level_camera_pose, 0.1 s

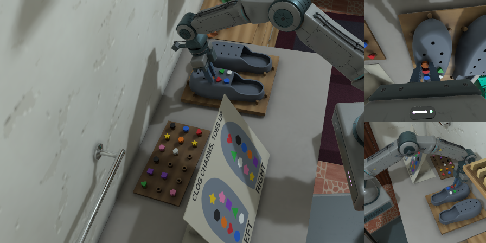R 8 1169 1158, 28 96 -9, 29 1 96, 20. Base. Camera 1272, -6 77 63, 100 8 0
R502792539528596491529501596020 B500500500

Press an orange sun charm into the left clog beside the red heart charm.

R502796539528596491529500596010
